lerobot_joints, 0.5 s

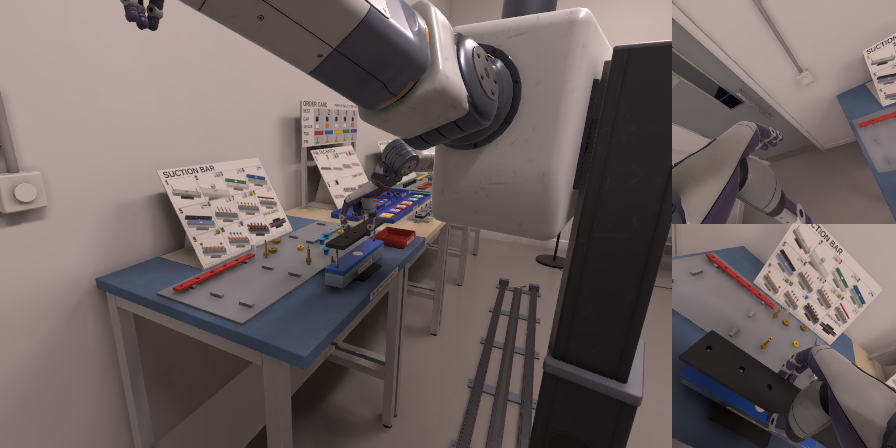R joints 55 51 -78 133 30 -80 71, 437 -129 970, -1 1 -100, 98 19 -1, 44, tips 15 17 124, 24 76 125, 6 76 125, -10 42 56, -22 42 51. L joints 157 73 -101 122 98 -115 70, 354 353 1378, 0 0 -100, -88 -48 0, 96, tips 15 12 123, 21 -106 124, 4 -106 125, -13 -107 122, -28 -104 102. Torso joints 782. Base. Camera -115 624 1257, 62 -74 -28, -77 -64 1
{"right_j1.pos": 55.4, "right_j2.pos": 50.6, "right_j3.pos": -77.6, "right_j4.pos": 133.1, "right_j5.pos": 30.2, "right_j6.pos": -80.1, "right_j7.pos": 70.6, "right_grip.pos": 46, "right_thumb_x.pos": 14.8, "right_thumb_y.pos": 17.2, "right_thumb_z.pos": 124.2, "right_index_x.pos": 23.6, "right_index_y.pos": 76.0, "right_index_z.pos": 125.5, "right_middle_x.pos": 6.0, "right_middle_y.pos": 76.3, "right_middle_z.pos": 124.9, "right_ring_x.pos": -10.0, "right_ring_y.pos": 42.4, "right_ring_z.pos": 56.1, "right_little_x.pos": -21.8, "right_little_y.pos": 41.6, "right_little_z.pos": 51.3, "left_j1.pos": 157.4, "left_j2.pos": 72.8, "left_j3.pos": -101.2, "left_j4.pos": 122.0, "left_j5.pos": 98.2, "left_j6.pos": -115.2, "left_j7.pos": 70.2, "left_grip.pos": 100, "left_thumb_x.pos": 15.0, "left_thumb_y.pos": 12.0, "left_thumb_z.pos": 123.1, "left_index_x.pos": 21.1, "left_index_y.pos": -105.7, "left_index_z.pos": 124.2, "left_middle_x.pos": 4.0, "left_middle_y.pos": -106.2, "left_middle_z.pos": 125.3, "left_ring_x.pos": -12.5, "left_ring_y.pos": -106.9, "left_ring_z.pos": 121.5, "left_little_x.pos": -28.1, "left_little_y.pos": -104.4, "left_little_z.pos": 102.2, "t1.pos": 782.4, "forward.pos": 0.0, "left.pos": 0.0, "turn_left.pos": 0.0}

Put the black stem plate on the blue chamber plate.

{"right_j1.pos": 53.7, "right_j2.pos": 50.8, "right_j3.pos": -78.2, "right_j4.pos": 132.2, "right_j5.pos": 28.0, "right_j6.pos": -78.2, "right_j7.pos": 70.9, "right_grip.pos": 31, "right_thumb_x.pos": 18.0, "right_thumb_y.pos": 47.7, "right_thumb_z.pos": 115.8, "right_index_x.pos": 22.2, "right_index_y.pos": 59.1, "right_index_z.pos": 122.1, "right_middle_x.pos": 5.5, "right_middle_y.pos": 61.4, "right_middle_z.pos": 120.1, "right_ring_x.pos": -10.5, "right_ring_y.pos": 41.9, "right_ring_z.pos": 56.5, "right_little_x.pos": -21.2, "right_little_y.pos": 40.8, "right_little_z.pos": 52.0, "left_j1.pos": 157.5, "left_j2.pos": 72.9, "left_j3.pos": -101.2, "left_j4.pos": 122.0, "left_j5.pos": 98.2, "left_j6.pos": -115.2, "left_j7.pos": 70.2, "left_grip.pos": 100, "left_thumb_x.pos": 15.0, "left_thumb_y.pos": 12.0, "left_thumb_z.pos": 123.1, "left_index_x.pos": 21.1, "left_index_y.pos": -105.6, "left_index_z.pos": 124.2, "left_middle_x.pos": 4.0, "left_middle_y.pos": -106.2, "left_middle_z.pos": 125.3, "left_ring_x.pos": -12.6, "left_ring_y.pos": -106.9, "left_ring_z.pos": 121.5, "left_little_x.pos": -28.2, "left_little_y.pos": -104.4, "left_little_z.pos": 102.2, "t1.pos": 782.5, "forward.pos": 0.0, "left.pos": 0.1, "turn_left.pos": 0.0}
